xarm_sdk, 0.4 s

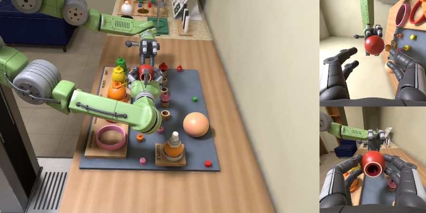R 524 -37 1054, 0 100 -9, 100 0 0, 46, tips 19 -30 146, 18 32 146, -18 34 146, -18 -32 146. L 535 39 1058, 4 -100 -3, -5 3 -100, 74, tips 18 46 146, 18 -44 146, -18 -44 146, -18 45 147. Base. Camera 519 -843 1604, 6 76 -65, 100 -3 6
right.set_servo_cartesian([523.5, -37.2, 1054.2, 179.6, -84.8, 90.5])
right.set_gripper_position(308)
right.move_thumb(18.7, -29.9, 146.0)
right.move_index(18.4, 31.7, 146.3)
right.move_middle(-18.4, 33.7, 146.4)
right.move_ring(-18.4, -31.9, 146.2)
left.set_servo_cartesian([534.9, 39.2, 1058.4, -91.9, -2.6, -177.4])
left.set_gripper_position(500)
left.move_thumb(18.4, 46.2, 146.3)
left.move_index(18.4, -44.1, 146.3)
left.move_middle(-18.4, -43.8, 146.4)
left.move_ring(-18.4, 45.3, 146.6)
base.move(0.0, 0.0, 0.0)

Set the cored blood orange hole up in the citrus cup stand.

right.set_servo_cartesian([492.4, -50.7, 1030.4, 180.5, -62.0, 89.8])
right.set_gripper_position(210)
right.move_thumb(18.4, -17.8, 142.8)
right.move_index(18.4, 13.0, 141.7)
right.move_middle(-18.4, 14.1, 141.7)
right.move_ring(-18.4, -13.3, 141.6)
left.set_servo_cartesian([546.0, 86.8, 1040.8, -104.1, -16.5, -159.0])
left.set_gripper_position(503)
left.move_thumb(18.1, 45.5, 146.4)
left.move_index(18.4, -45.1, 146.3)
left.move_middle(-18.4, -44.8, 146.4)
base.move(0.1, 0.0, 0.0)
